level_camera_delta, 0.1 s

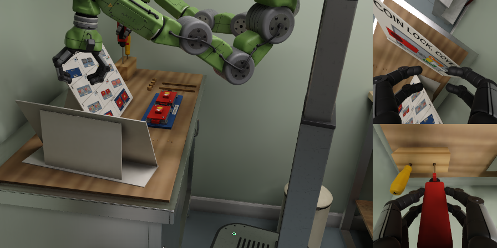R -272 397 1876, -48 88 5, -10 1 -100, 35, tips 18 -25 146, 18 25 146, -18 25 146, -18 -25 146. L -265 356 1026, -13 99 -5, -91 -14 -38, 45, tips 18 31 131, 18 -30 131, -18 -30 131, -18 29 130. Base. Camera 621, 3 41 91, 100 -6 0

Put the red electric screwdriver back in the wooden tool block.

R500509500500500500485t500535484i499454474m499453473r499548469 L500500500500500500499t500499500i500500500m500501499r500500500 B500500500
